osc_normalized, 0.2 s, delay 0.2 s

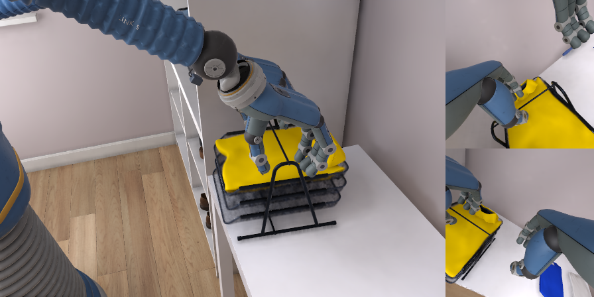R 850 -447 349, 0 1 -100, 100 0 0, 61, tips 27 31 198, 37 118 199, 7 118 199, -22 118 194. L 904 -208 292, 19 -1 -98, -96 19 -18, 46, tips 27 -39 198, 37 -110 200, 7 -110 200, -22 -112 194. Camera 569 -1142 920, 17 80 -58, 97 -25 -6

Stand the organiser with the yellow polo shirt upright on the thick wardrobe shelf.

[-0.002, 0.001, 0.000, 0.001, 0.005, 0.001, 0.21, 0.000, 0.000, 0.000, 0.000, 0.000, 0.000, 0.000, 0.000, 0.000, 0.000, 0.000, 0.000, 0.000, 0.003, 0.000, 0.000, 0.000, 0.000, 0.40, 0.000, 0.000, 0.000, 0.000, 0.000, 0.000, 0.000, 0.000, 0.000, 0.000, 0.000, 0.000]
